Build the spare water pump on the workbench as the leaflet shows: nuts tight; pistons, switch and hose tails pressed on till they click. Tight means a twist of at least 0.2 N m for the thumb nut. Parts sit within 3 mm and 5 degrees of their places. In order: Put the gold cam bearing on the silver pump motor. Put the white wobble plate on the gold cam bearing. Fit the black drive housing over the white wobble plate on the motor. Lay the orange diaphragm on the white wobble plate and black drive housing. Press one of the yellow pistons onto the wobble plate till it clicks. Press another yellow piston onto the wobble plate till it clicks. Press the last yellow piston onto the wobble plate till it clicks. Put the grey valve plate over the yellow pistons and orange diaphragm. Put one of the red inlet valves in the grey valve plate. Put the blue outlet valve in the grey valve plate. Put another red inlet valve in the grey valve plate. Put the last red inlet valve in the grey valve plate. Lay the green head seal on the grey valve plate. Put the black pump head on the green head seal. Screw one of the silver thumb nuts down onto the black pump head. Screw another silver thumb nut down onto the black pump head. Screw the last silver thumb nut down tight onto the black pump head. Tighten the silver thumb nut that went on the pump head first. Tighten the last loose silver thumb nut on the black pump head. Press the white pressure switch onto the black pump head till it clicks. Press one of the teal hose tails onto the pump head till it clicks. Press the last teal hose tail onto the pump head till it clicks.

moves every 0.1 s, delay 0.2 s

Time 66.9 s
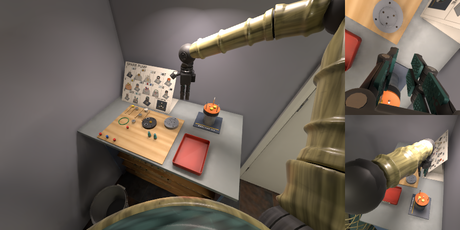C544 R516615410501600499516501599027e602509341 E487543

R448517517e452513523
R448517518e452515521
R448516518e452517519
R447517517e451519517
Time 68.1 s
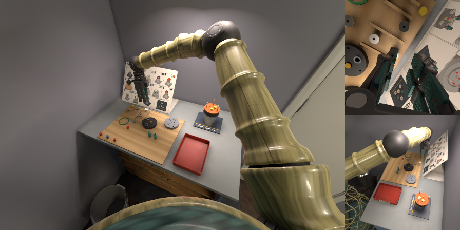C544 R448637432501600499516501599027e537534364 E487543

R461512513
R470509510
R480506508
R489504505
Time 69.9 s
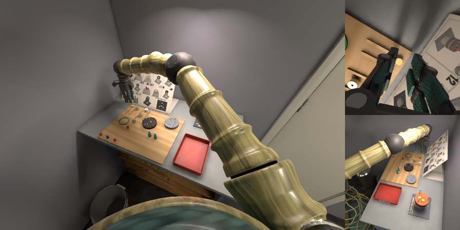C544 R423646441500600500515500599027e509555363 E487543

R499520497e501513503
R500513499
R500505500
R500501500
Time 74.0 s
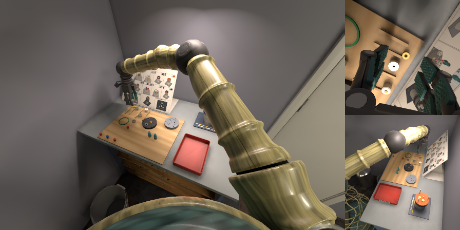C544 R429644434500600500521500598060e518545364 E487543

R493511506505513515500
R495509506504511513500
R496505504503507508500
R497502501501503504500
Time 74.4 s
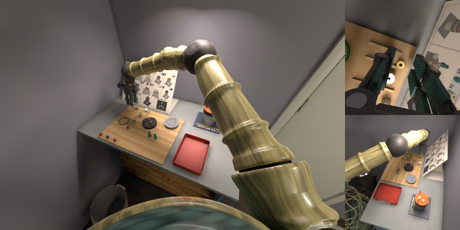C544 R427648437483598507536499593034e525546366 E487543

hold
R500500500
hold
R500501500500500500491
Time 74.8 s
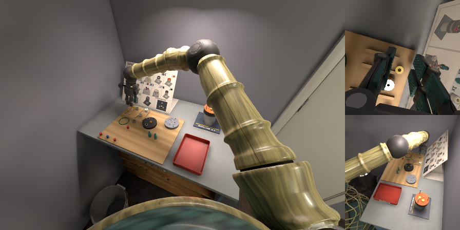C544 R426649438479597509540500592034e528546366 E487543

R500504500
R500508500
R500511500
R500513500501501500500
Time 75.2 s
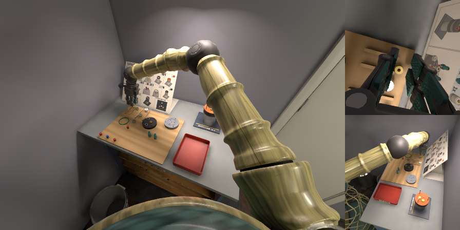C544 R426650438479597509540500592025e528546367 E487543

R500511500
R500508499
R500504500
hold
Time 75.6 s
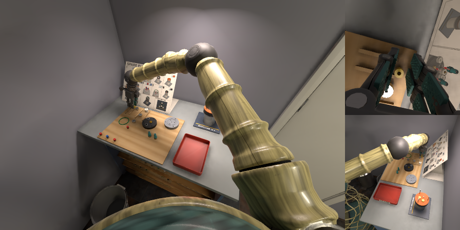C544 R426655438479597510541500591025e527548367 E487543

hold
R500500499500500500484
hold
hold
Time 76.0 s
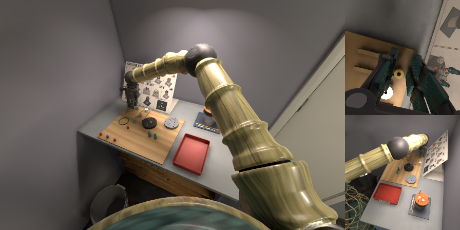C544 R426656438479597510541499591024e527549367 E487543

hold
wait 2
Re505505502
Re510512505
Re512517507
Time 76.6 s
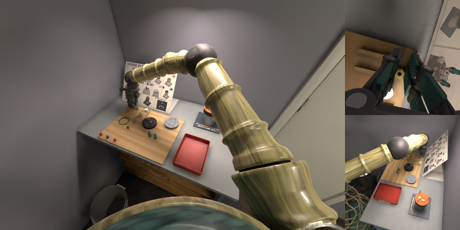C544 R426656438479597510541500591017e527549367 E487543

Re514519507
Re514519506
R500498500e511516505
R500493500
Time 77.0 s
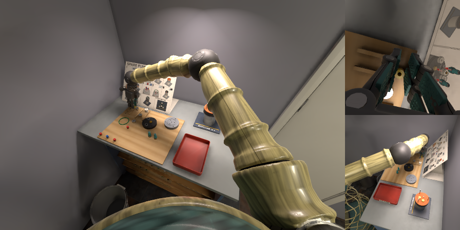C544 R426656438479597510541500591017e531555369 E487543

R500484499
R500473496
R501468489502502501500
R505472475506507504500e522461494
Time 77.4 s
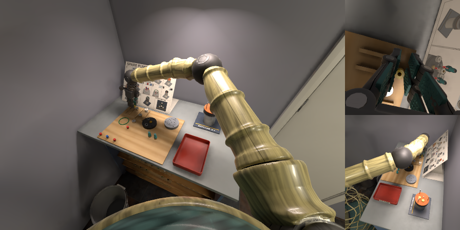C544 R426653438478597510541499591017e535558370 E487543

R508479464510511506500e529456491
R508486461512512506500e520454487
R506492464511513506500e505452483
R504495467511513506500e493451479
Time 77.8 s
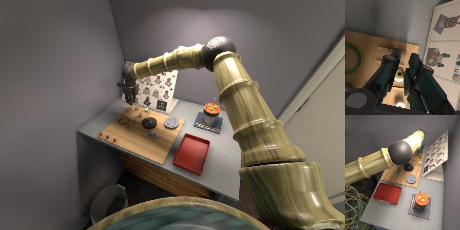C544 R428641428475594521549494587017e543541367 E487543

R505496470511513506500e490459480
R506496472511513506500e491471485
R507496474510513506500e493481489
R506496472512514506500e493488492
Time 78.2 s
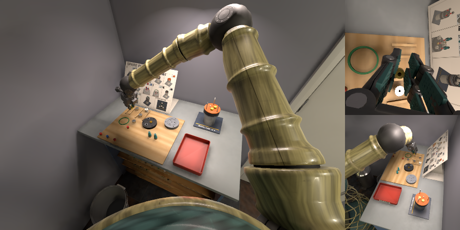C544 R431638414472586542566485574017e543521359 E487543

R505495469514515507500e492496496
R505494467515517508500
R507494462518520510500
R509493456521522511500
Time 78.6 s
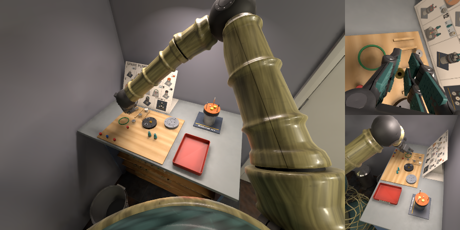C544 R434636401475574562580480556017e540516356 E487543

R509492451522523512500e451511496
R509491449522524511500e443515494
R511493450520523510500
R511496450518521509500
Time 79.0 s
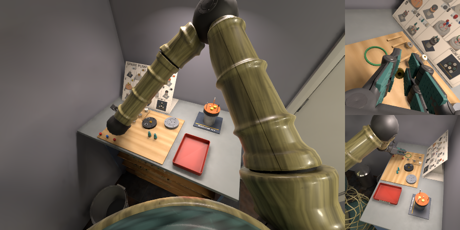C544 R437633383486550586596485524017e527518355 E487543

R510505454517517507500e445530492
R508518463515513504500
R505531478513508502500
R502538492511504499500
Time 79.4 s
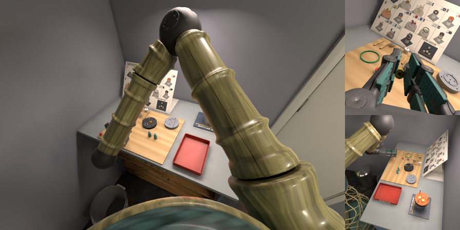C544 R442632362507525597600497494017e504526351 E487543

R501537499509501498500e463533490
R500530501506500499500e470521488
R500521500503500500500e480514491
R500513500501501500500e490509496
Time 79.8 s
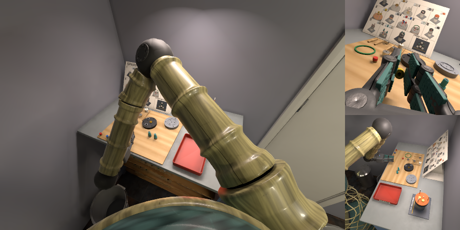C544 R444646356513508599599500487017e486542348 E487543

R501507500
hold
hold
hold
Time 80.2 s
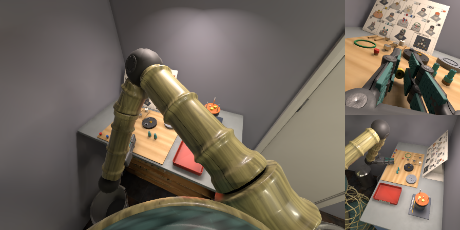C544 R444652357514505599599500486017e480547345 E487543

R500502500
R500505500
R500505500
R500504500500499500510
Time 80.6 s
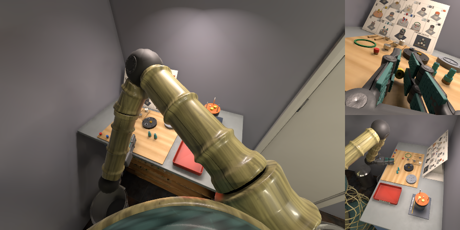C544 R444653357514505599599500486017e480547346 E487543

R500503500500499500506
hold
hold
hold
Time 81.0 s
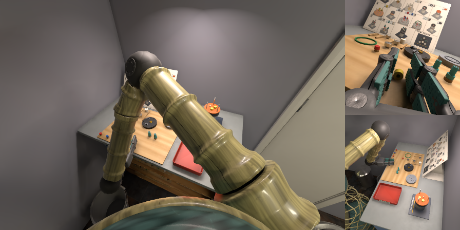C544 R444655357513505599599500487027e479549345 E487543

hold
R500493500
R500486500
R500477502498501500500
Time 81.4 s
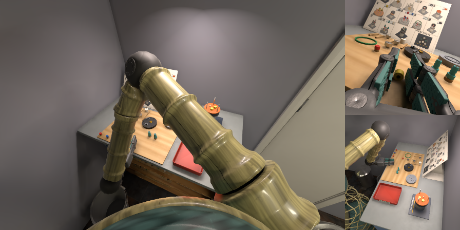C544 R444655357513505599599500487023e479549345 E487543

R501473504493501501513
R502482507482500502500e543468516
R502495507470500504500e564473527
R502503508464500505500e576482531
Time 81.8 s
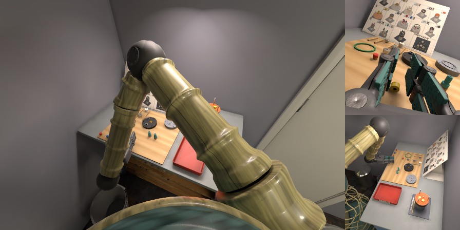C544 R444646358514510599599500486026e484539346 E487543

R501504507463500506500e580491530
R500504506462500506500e581500528
R501505505461500506500e579509525
R501506506460500506500e576519522
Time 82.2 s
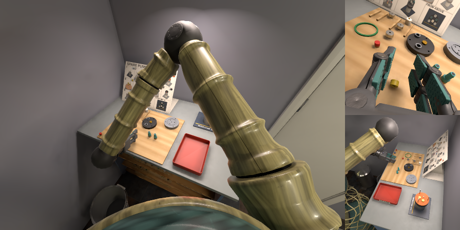C544 R444646360512555582599499486036e513532357 E487543

R501506506460500506500e569528519
R501504506463500506500e558535516
R501504506467500506500e546538513
R501504506475500504500e531533509
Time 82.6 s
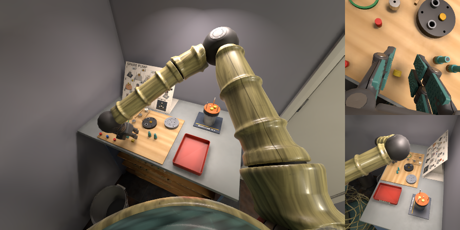C544 R444648362507592539599499486036e544539367 E487543

R500504505483500503500e517523505
R500502502491500501500e508511502
R500501500
hold
